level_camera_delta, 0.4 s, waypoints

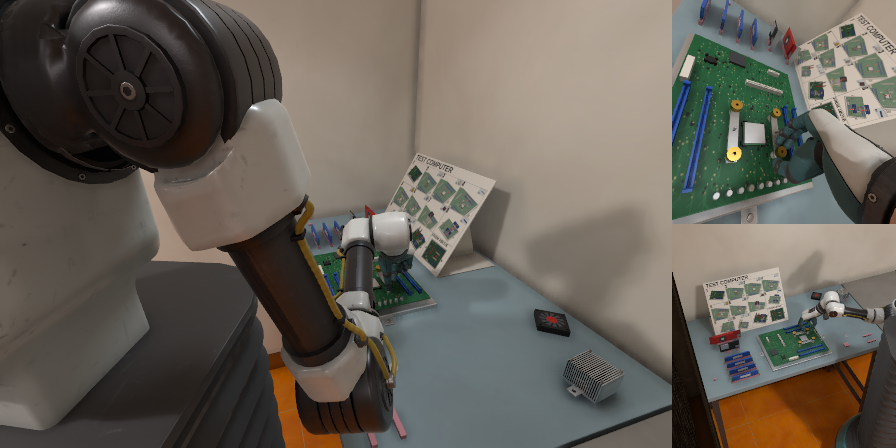R 109 454 652, 1 100 3, 27 -3 96, 20, tips 15 29 124, 24 64 125, 6 65 125, -10 40 64, -22 39 58. Base. Camera 510, -2 41 91, 100 6 0

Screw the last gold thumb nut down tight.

R502500500500500500501t500500501i500501500m500500500r500500502l500500501 B500500500
